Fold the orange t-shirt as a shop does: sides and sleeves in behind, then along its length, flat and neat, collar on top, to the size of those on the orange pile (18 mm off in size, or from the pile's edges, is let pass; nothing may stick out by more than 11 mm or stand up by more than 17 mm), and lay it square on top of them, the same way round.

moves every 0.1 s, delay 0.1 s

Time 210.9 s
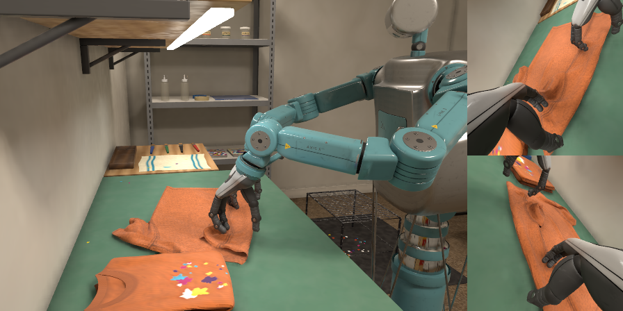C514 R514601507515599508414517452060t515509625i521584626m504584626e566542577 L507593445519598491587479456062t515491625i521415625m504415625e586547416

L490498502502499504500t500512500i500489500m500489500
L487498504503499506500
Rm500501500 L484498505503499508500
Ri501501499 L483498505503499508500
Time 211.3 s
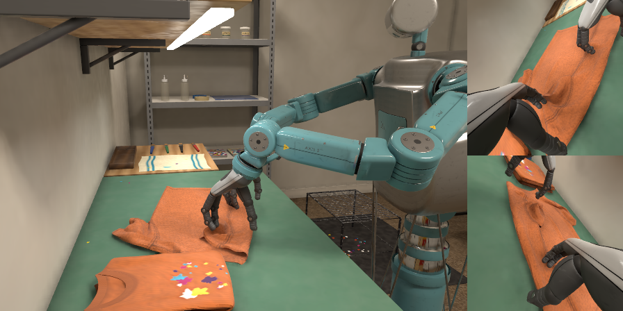C514 R514601507515599508414517452060t515509625i521584626m504584626e566542577 L503592447512599494589487456084t515503625i521404625m504404625e586547417

Rm500501499 L483498504504499509500
L483498505505499510500
L483499505505498510500
L485499504504498511500
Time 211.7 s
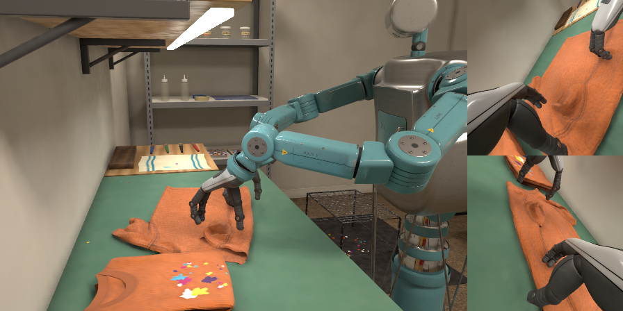C514 R514601507515599508414517452061t515509625i522585625m504585625e566542577 L495591449499600501591501458085t515504625i521404625m504404625e585549418

Rm500500501 L487499503504498511500e505505497
Ri500500501 L490500502505498511500e507506496
L492501502505499511500e509508497
L495500501505499510500
